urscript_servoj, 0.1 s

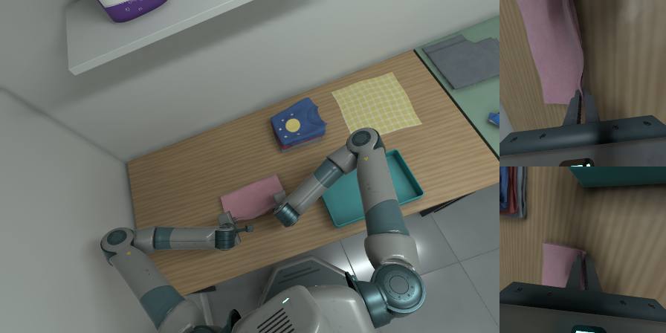R joints 78 22 -110 131 -138 89 25, 473 -60 20, 41 0 -91, -91 -1 -41, 8. L joints 82 38 -118 138 37 -82 21, 466 168 21, 41 0 -91, -91 -1 -41, 8. Torso joints 717. Base. Camera 155 -64 1207, 41 7 -91, -29 -94 -20
servoj([1.3539, 0.3912, -1.9269, 2.2870, -2.4064, 1.5583, 0.4345]) # right
rq_move(239) # right
servoj([1.4252, 0.6684, -2.0522, 2.4145, 0.6442, -1.4310, 0.3687]) # left
rq_move(238) # left
set_torso([0.717])
set_base([0.000, 0.000, 0.0000])

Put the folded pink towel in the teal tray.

servoj([1.3706, 0.4000, -1.9118, 2.2906, -2.3757, 1.5514, 0.4220]) # right
rq_move(241) # right
servoj([1.4470, 0.6738, -2.0417, 2.4173, 0.6816, -1.4256, 0.3553]) # left
rq_move(240) # left
set_base([0.000, 0.000, -0.0001])
